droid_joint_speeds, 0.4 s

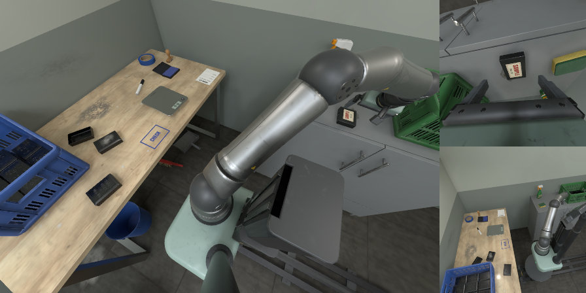R joints 119 41 -20 71 41 52 -57, -372 -580 152, -2 -49 -87, 100 -9 3, 110. Torso joints 420. Base. Camera -37 90 615, 23 -46 -86, -90 -45 0

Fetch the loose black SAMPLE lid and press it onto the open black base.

[0.09, 0.21, 0.06, -0.29, 0.02, 0.07, -0.13, 0.00, 0.000, 0.000, 0.000, 0.000]
